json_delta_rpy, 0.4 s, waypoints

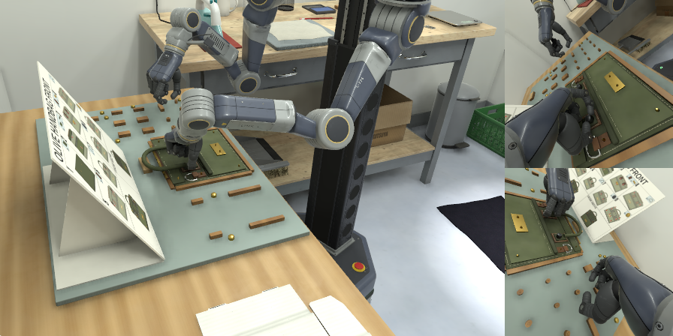R 400 -273 73, 0 0 -100, 96 26 0, 11, tips 17 28 106, 18 66 108, 6 43 74, -10 40 66, -22 39 59. L 511 -28 25, -1 0 -100, 34 94 -1, 0, tips 10 -36 106, 27 -57 108, 7 -45 70, -10 -42 62, -22 -41 56. Base. Camera 1077 735 640, -60 -58 -55, -72 70 4

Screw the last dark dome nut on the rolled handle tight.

{"right": {"position": {"x": 0.2, "y": -0.3, "z": -0.1}, "grip": 0.12, "thumb": {"thumb_x": 0.1, "thumb_y": -0.5, "thumb_z": 0.6}, "index": {"index_x": 0.0, "index_y": 0.0, "index_z": -0.1}, "middle": {"middle_x": 0.0, "middle_y": 0.0, "middle_z": 0.1}, "ring": {"ring_x": 0.0, "ring_y": -0.1, "ring_z": -0.6}, "little": {"little_x": 0.1, "little_y": 0.0, "little_z": 0.1}}, "left": {"position": {"x": 0.4, "y": -0.9, "z": -1.2}, "rotation": {"roll": 0.0, "pitch": 0.0, "yaw": -0.1}, "grip": 0.08, "thumb": {"thumb_x": 4.6, "thumb_y": 4.3, "thumb_z": -0.3}, "index": {"index_x": -4.3, "index_y": -6.9, "index_z": -0.3}, "middle": {"middle_x": 0.0, "middle_y": 0.0, "middle_z": -0.3}, "ring": {"ring_x": -0.1, "ring_y": 0.0, "ring_z": -0.9}, "little": {"little_x": 0.4, "little_y": 0.0, "little_z": -0.4}}, "base": {"forward": 0.0, "left": -0.1, "turn_left": 0.0}}
